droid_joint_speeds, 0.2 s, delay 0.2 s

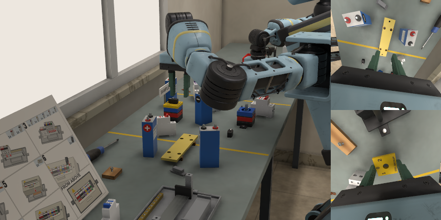R joints 119 55 -102 113 -91 81 -39, 463 -269 904, 0 1 -100, -99 -10 0, 58. L joints 113 79 -66 117 -81 110 -37, 392 416 1060, 0 1 -100, 97 25 1, 33. Torso joints 420. Base. Camera -373 1483 1470, 57 -75 -34, -80 -60 -2

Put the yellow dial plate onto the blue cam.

[0.34, -0.24, 0.00, 0.34, 0.30, 0.06, 0.65, 0.57, 0.33, 0.03, -0.36, 0.00, 0.04, -0.06, -0.01, 0.70, -0.001, 0.000, 0.000, 0.00]
